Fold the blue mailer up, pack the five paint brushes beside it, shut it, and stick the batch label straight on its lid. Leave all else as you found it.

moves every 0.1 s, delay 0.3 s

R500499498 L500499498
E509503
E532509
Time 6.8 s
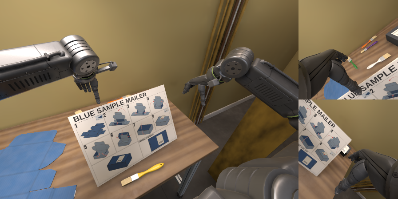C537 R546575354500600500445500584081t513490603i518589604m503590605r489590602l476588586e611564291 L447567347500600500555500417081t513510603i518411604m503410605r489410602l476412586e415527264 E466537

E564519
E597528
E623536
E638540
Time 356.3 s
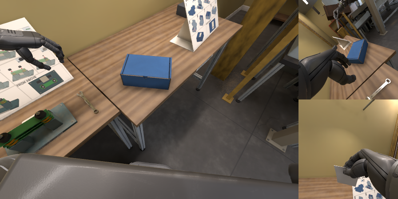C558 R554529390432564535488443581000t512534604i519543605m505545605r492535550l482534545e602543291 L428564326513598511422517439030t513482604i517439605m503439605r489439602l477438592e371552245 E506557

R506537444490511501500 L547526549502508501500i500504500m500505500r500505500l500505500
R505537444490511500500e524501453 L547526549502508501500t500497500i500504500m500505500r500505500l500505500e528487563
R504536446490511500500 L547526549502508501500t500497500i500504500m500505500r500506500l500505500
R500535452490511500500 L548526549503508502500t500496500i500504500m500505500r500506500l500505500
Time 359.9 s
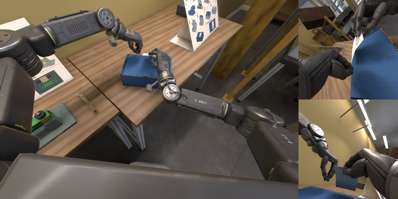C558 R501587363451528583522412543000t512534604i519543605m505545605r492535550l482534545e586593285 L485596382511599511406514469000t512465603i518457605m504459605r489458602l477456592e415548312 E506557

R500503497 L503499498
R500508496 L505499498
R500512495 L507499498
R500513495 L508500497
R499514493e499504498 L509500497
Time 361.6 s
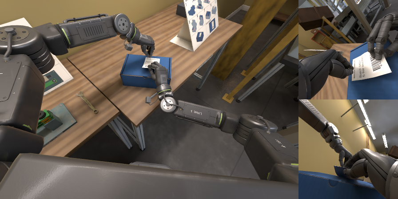C558 R500600358451528583522412543000t512534604i519543605m505545605r492535550l482534545e585598281 L500599379511599511406514469000t513464604i518457606m504459605r489458602l477456592e422547315 E506557

Lt500497499
L500499499
Lt500498499
hold
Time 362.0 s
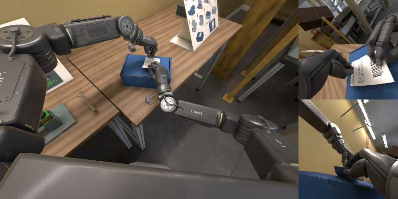C558 R500600358451528582521412543000t512534604i519543605m505545605r492535550l482534545e585598281 L502599379511599511406514469000t512465604i518458606m504459605r489458602l477456592e424547316 E506557

Rt501509497i499494497m500497498r500501499 L500503498
Rt501510496i499493497m500496498l500501499 L500509496
Rt501511496r499501498 L499513496
Rl500501499 L499513497
R500499499t501505498i499497499m500498499r500500499 L500509498
R500498499499500500500t500499500i499500500m499500500r501500501l500499501
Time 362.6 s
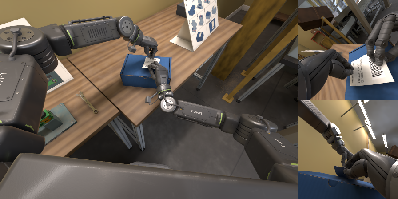C558 R500600358451528582521412543000t512534604i519542604m505545605r492536549l482534545e585598281 L502601379511599511406514469000t512465604i518458605m504459605r489458602l477456592e424548316 E506557

R500497500i500501500m500501500l500499501 Lt501493497i499505498m500502499
R501497500498500501500t501498500i500502500m500502500 L501505499t502489495i499507497m500504498
R501497500498500501500t501498500i500503500m500503500
R501497500498500500500t501497500i500504500m500504500 Lt502490496i499505498m500503499
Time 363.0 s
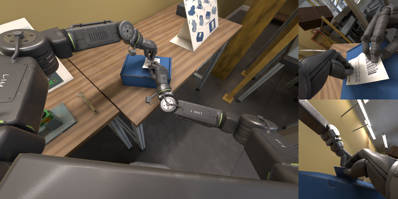C558 R500599359451529582521412543000t511533604i519542605m505545605r492536548l482534544e585598282 L502603378511599511406514469000t512464603i518458605m504459605r489458602l477456592e424550316 E506557

R501497500498500500500t501491500i500509500m500508500r499500502l500500501 Lt502491497i499503499
R501497500498500500500t502491500i501509501 Lt501492497m500502499
R500497500498500501500t503491500r500498503l501498503 Lt502492497
Rr500498503
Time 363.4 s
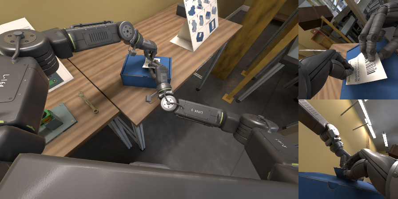C558 R501599359451531582522414545005t511530604i519546605m505549605r492536549l481534545e585598282 L502603378511599511406514469000t511464603i518460605m503459605r489458602l477456592e424550316 E506557

R500499499r500499502l501499503 Lt502491497i499505498
R500499498500500500500t504499500i500501500r500500502
Rt504500500r500500502
Rt504501500l500500501 Li499506497
